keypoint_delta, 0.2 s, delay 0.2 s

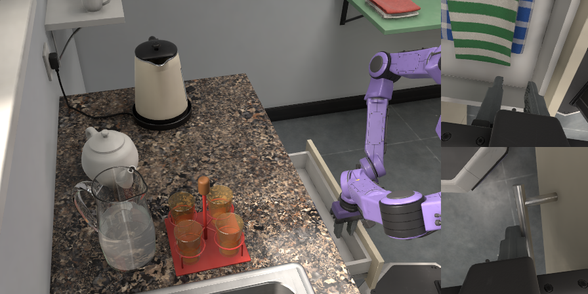R 479 1256 1145, -7 100 -1, -97 -7 -23, 0. L 380 1155 968, 1 100 0, 97 -1 23, 32. Base. Camera 1764, 0 64 77, 100 0 0

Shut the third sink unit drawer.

R423505483471499493471494493 L499500500501500500501501500 B500500500
